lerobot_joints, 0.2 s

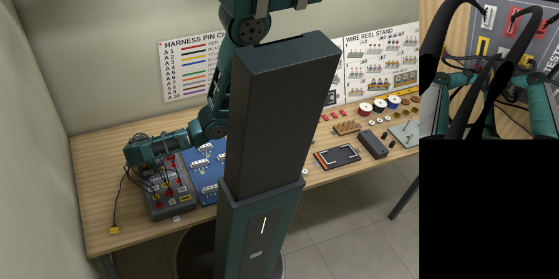R joints -83 5 75 -55 -94 -75, 245 272 844, 27 -9 -96, -91 31 -29, 15, tips 0 -16 136, 14 8 136, -14 8 136. Torso joints 828. Base. Camera -630 386 1924, 61 -26 -75, -38 -93 2
{"j1.pos": -83.0, "j2.pos": 5.0, "j3.pos": 74.8, "j4.pos": -55.1, "j5.pos": -93.8, "j6.pos": -74.8, "grip.pos": 10, "thumb_x.pos": 0.0, "thumb_y.pos": -16.0, "thumb_z.pos": 136.5, "index_x.pos": 13.8, "index_y.pos": 7.9, "index_z.pos": 136.4, "middle_x.pos": -13.7, "middle_y.pos": 7.9, "middle_z.pos": 136.2, "t1.pos": 828.0, "forward.pos": 0.0, "left.pos": 0.0, "turn_left.pos": 0.0}

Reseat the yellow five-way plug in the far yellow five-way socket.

{"j1.pos": -82.9, "j2.pos": 4.9, "j3.pos": 74.4, "j4.pos": -55.1, "j5.pos": -93.3, "j6.pos": -74.7, "grip.pos": 10, "thumb_x.pos": 0.0, "thumb_y.pos": -15.4, "thumb_z.pos": 135.9, "index_x.pos": 13.2, "index_y.pos": 8.2, "index_z.pos": 136.9, "middle_x.pos": -13.1, "middle_y.pos": 7.7, "middle_z.pos": 137.1, "t1.pos": 827.8, "forward.pos": 0.0, "left.pos": 0.0, "turn_left.pos": 0.0}
